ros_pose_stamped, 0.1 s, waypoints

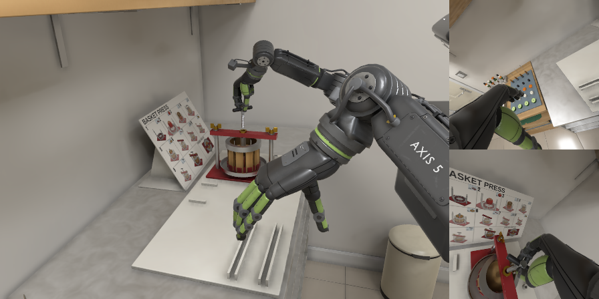R 505 -525 277, 1 0 -100, 55 -83 0, 11, tips 15 33 124, 24 59 125, 6 59 125, -10 42 56, -22 42 51. L 405 247 318, 0 -1 -100, -100 -1 0, 96, tips 15 12 123, 21 -106 124, 4 -106 125, -13 -107 122, -28 -104 102. Base. Camera 436 693 626, 10 -92 -39, -99 -10 -4
right_pose: {position: {x: 0.5045, y: -0.5251, z: 0.2766}, orientation: {x: 0.957, y: 0.289, z: 0.005, w: 0.000}}
right_gripper: {position: 0.0105}
right_thumb: {thumb_x: 0.0151, thumb_y: 0.0334, thumb_z: 0.1242}
right_index: {index_x: 0.0239, index_y: 0.0588, index_z: 0.1252}
right_middle: {middle_x: 0.0062, middle_y: 0.0591, middle_z: 0.1254}
right_ring: {ring_x: -0.0100, ring_y: 0.0425, ring_z: 0.0562}
right_little: {little_x: -0.0218, little_y: 0.0415, little_z: 0.0509}
left_pose: {position: {x: 0.4048, y: 0.2468, z: 0.3179}, orientation: {x: 0.710, y: -0.704, z: 0.001, w: 0.004}}
left_gripper: {position: 0.0960}
left_thumb: {thumb_x: 0.0151, thumb_y: 0.0120, thumb_z: 0.1231}
left_index: {index_x: 0.0211, index_y: -0.1056, index_z: 0.1242}
left_middle: {middle_x: 0.0040, middle_y: -0.1062, middle_z: 0.1253}
left_ring: {ring_x: -0.0125, ring_y: -0.1069, ring_z: 0.1215}
left_little: {little_x: -0.0281, little_y: -0.1044, little_z: 0.1022}
base: {forward: 0.0000, left: 0.0000, turn_left: 0.000}

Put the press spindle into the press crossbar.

right_pose: {position: {x: 0.5045, y: -0.5251, z: 0.2706}, orientation: {x: 0.958, y: 0.288, z: -0.003, w: 0.001}}
right_gripper: {position: 0.0000}
right_thumb: {thumb_x: 0.0171, thumb_y: 0.0486, thumb_z: 0.1189}
right_index: {index_x: 0.0225, index_y: 0.0510, index_z: 0.1225}
right_middle: {middle_x: 0.0056, middle_y: 0.0503, middle_z: 0.1214}
right_ring: {ring_x: -0.0101, ring_y: 0.0427, ring_z: 0.0561}
right_little: {little_x: -0.0205, little_y: 0.0397, little_z: 0.0525}
left_pose: {position: {x: 0.4053, y: 0.2469, z: 0.3177}, orientation: {x: 0.707, y: -0.707, z: -0.001, w: 0.000}}
base: {forward: 0.0001, left: 0.0002, turn_left: 0.000}
